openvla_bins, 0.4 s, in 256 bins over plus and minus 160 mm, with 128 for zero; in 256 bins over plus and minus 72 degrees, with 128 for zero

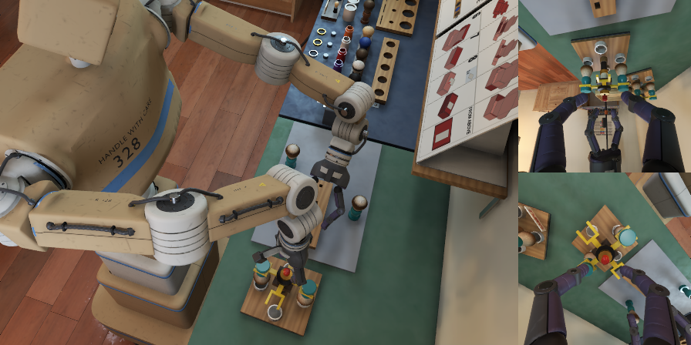R 66 209 986, -2 54 84, -38 -78 49, 47, tips 0 -32 145, 0 31 146. L 130 111 1068, -35 92 19, 90 39 -22, 50, tips 0 33 146, 0 -33 147. Base. Camera 1151, 2 -54 -84

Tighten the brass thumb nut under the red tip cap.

128 130 133 128 128 128 89 128 129 128 128 125 128 126 132 129 128 128 128 101 128 128 128 128 128 128 128 128 128
